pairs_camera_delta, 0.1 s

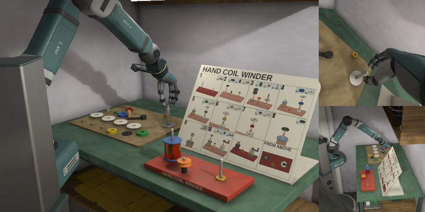R 34 -16 1394, 3 96 29, 65 -24 72, 32, tips 15 23 124, 24 70 125, 6 70 125. Base. Camera 495, -4 -96 -29

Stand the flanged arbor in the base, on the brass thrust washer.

position x=+0 y=+24 z=+9 rotation rx=+0.0 ry=+0.1 rz=-0.1 grip=+1 thumb thumb_x=+0 thumb_y=-1 thumb_z=+0 index index_x=+0 index_y=+0 index_z=+0 middle middle_x=+0 middle_y=+0 middle_z=+0
